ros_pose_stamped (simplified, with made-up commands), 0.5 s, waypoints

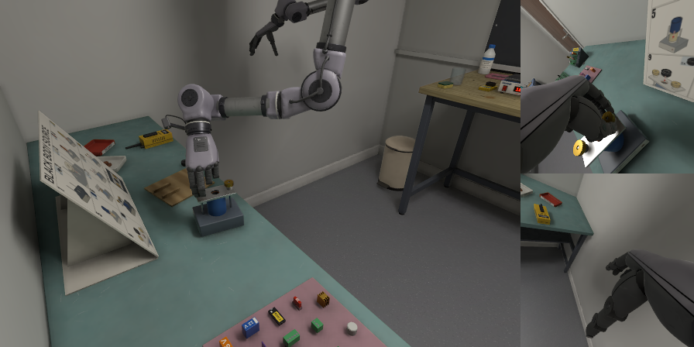R 402 -424 294, 0 0 -100, 100 0 0, 96, tips 15 -12 123, 26 105 124, 5 106 125, -16 106 122, -40 102 103. L 348 479 121, 0 0 -100, 41 -91 0, 15, tips 15 -31 124, 22 -61 126, 5 -61 125, -11 -40 62, -27 -38 56. Base. Camera 14 1092 564, 23 -83 -51, -97 -26 -2
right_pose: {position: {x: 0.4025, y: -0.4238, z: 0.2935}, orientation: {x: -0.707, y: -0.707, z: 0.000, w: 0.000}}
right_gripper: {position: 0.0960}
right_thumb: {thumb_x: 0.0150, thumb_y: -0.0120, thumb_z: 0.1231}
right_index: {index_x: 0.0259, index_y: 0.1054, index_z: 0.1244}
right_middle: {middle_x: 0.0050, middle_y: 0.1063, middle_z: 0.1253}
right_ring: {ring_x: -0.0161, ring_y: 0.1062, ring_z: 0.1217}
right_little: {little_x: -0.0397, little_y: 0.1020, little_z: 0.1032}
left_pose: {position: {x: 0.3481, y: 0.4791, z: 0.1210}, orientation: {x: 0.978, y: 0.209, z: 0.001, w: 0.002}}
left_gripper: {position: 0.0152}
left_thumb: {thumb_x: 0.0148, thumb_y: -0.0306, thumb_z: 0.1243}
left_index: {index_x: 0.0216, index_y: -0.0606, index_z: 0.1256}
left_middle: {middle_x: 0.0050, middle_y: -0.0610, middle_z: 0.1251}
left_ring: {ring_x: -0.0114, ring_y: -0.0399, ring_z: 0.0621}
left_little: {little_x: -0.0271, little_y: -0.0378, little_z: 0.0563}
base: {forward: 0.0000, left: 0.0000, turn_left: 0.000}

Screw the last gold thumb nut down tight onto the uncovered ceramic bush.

right_pose: {position: {x: 0.4022, y: -0.4237, z: 0.2934}, orientation: {x: -0.707, y: -0.707, z: 0.000, w: 0.000}}
left_pose: {position: {x: 0.3487, y: 0.4776, z: 0.1208}, orientation: {x: 0.950, y: -0.314, z: 0.000, w: 0.002}}
left_gripper: {position: 0.0002}
left_thumb: {thumb_x: 0.0172, thumb_y: -0.0537, thumb_z: 0.1158}
left_index: {index_x: 0.0207, index_y: -0.0479, index_z: 0.1211}
left_middle: {middle_x: 0.0050, middle_y: -0.0507, middle_z: 0.1204}
left_ring: {ring_x: -0.0114, ring_y: -0.0404, ring_z: 0.0578}
left_little: {little_x: -0.0272, little_y: -0.0383, little_z: 0.0532}
base: {forward: 0.0001, left: 0.0000, turn_left: 0.000}
